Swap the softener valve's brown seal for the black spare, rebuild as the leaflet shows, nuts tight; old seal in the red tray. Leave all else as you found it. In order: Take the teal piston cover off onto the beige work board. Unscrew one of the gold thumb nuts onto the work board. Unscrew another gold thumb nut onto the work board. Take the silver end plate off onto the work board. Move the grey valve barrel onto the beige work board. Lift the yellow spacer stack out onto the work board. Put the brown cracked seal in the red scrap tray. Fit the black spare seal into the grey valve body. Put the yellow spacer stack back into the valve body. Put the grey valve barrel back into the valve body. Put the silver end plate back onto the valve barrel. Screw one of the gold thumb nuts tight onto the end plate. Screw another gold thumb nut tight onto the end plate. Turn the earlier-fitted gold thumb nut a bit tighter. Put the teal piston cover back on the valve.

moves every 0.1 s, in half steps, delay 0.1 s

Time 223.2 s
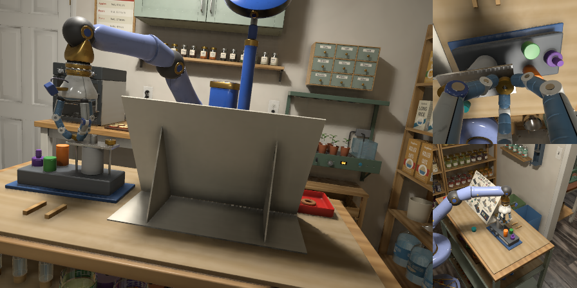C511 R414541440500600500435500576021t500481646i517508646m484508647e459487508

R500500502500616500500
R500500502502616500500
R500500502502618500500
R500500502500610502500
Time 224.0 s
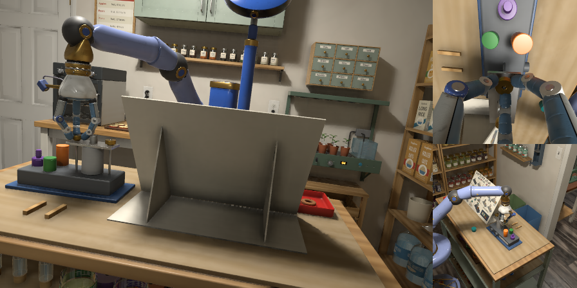C511 R413541441501600500553500585021t500481647i516510646m485509647e462489505

Rt500506497i493500497m508492495
R500502500t500502499i500497500m502498499
R500498500500498502500t500499500i503498501m499501500
R502492498500482502500i504498501m498501500
R504486498500458502500t500499500i504499500m498502500
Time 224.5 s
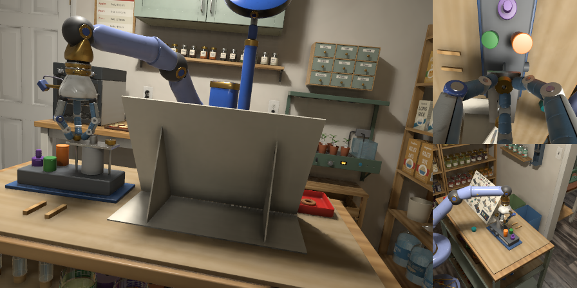C511 R414541441501600500553500585022t500479647i514512646m484509647e462489505

R502488498500426500500t500498500i503499500m498502500
R500494500500400500500
R498498500500388500500t500499500m498501500
R500498500500384500500i501500500
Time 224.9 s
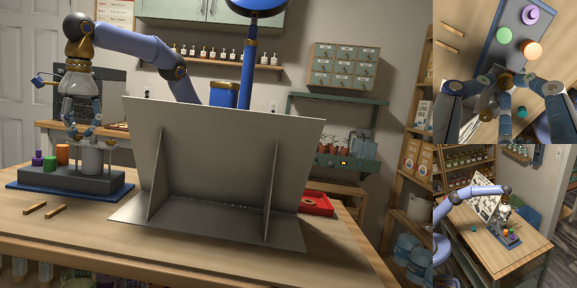C511 R414539440500600500506500600027t500477647i518511646m482511647e460489506

R500500500500384500500m499500499
R500500500500386500500
R500500502500386500500
R500500500500384500500
